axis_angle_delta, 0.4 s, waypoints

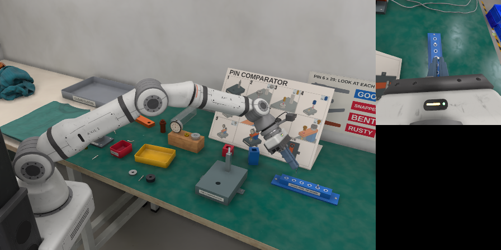R 281 -800 88, -37 -63 -69, -92 34 18, 5. Camera -673 -610 746, 86 16 -49, 18 -98 0

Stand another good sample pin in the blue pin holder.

position: -0.1 0.1 -0.7; rotation: -0.35 -0.94 0.00 9.3; gripper: 0.0
